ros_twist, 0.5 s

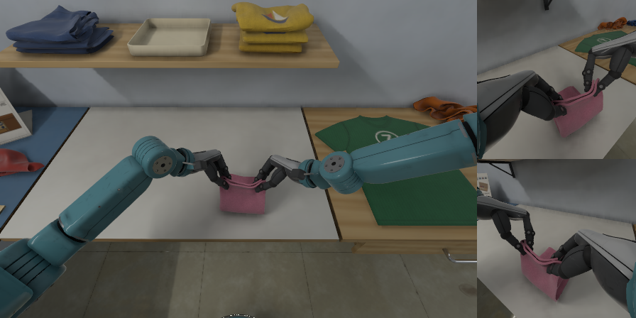R 463 -53 107, -18 64 -74, 98 18 -8, 0, tips 14 35 125, 21 49 125, 2 47 125. L 473 32 108, -22 -50 -84, -96 25 11, 0, tips 15 -34 125, 22 -48 125, 2 -49 126. Base. Head 0 50. Camera 130 0 607, 65 0 -76, 0 -100 0

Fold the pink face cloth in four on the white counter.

right_twist: {linear: {x: 0.003, y: 0.000, z: -0.002}, angular: {x: 0.00, y: 0.03, z: -0.01}}
right_gripper: {position: 0.000}
right_thumb: {thumb_x: 0.000, thumb_y: 0.000, thumb_z: 0.000}
right_index: {index_x: 0.000, index_y: 0.000, index_z: 0.000}
right_middle: {middle_x: 0.000, middle_y: 0.000, middle_z: 0.000}
left_twist: {linear: {x: 0.002, y: 0.001, z: -0.001}, angular: {x: 0.00, y: 0.03, z: 0.00}}
left_gripper: {position: 0.000}
left_thumb: {thumb_x: 0.000, thumb_y: 0.000, thumb_z: 0.000}
left_index: {index_x: 0.000, index_y: 0.000, index_z: 0.000}
left_middle: {middle_x: 0.000, middle_y: 0.000, middle_z: 0.000}
cmd_vel: {linear: {x: 0.000, y: 0.000}, angular: {z: 0.000}}
head: {pan: 0.00, tilt: 0.00}
